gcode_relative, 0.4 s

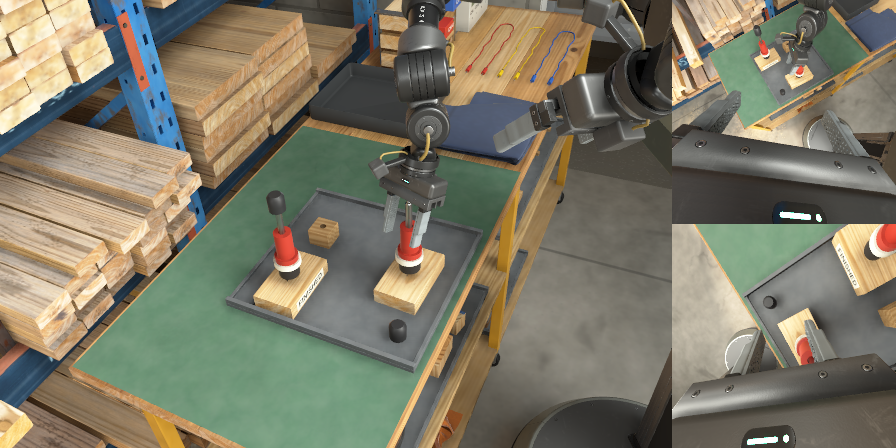R 511 -153 208, 27 22 -94, 62 -78 -1, 54. L 383 103 560, 36 -58 -73, -93 -28 -24, 110. Camera 648 690 982, -2 -75 -66, -99 10 -9

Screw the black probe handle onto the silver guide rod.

T1 G91 G1 X21.2 Y58.4 Z-41.0 A-6.0 B7.5 C-13.1 S54.3
T2 G91 G1 X0.1 Y0.3 Z0.0
